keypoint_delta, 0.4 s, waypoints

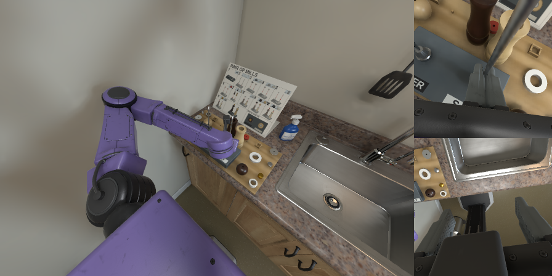R 480 116 170, 0 100 0, 76 0 -66, 94. L 100 487 407, 28 71 65, 92 -1 -39, 5. Base. Head 41 49. Camera 603, 0 75 66, 100 0 0

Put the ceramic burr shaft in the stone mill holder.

R501500500 L499502499495499503503499499 B500500500
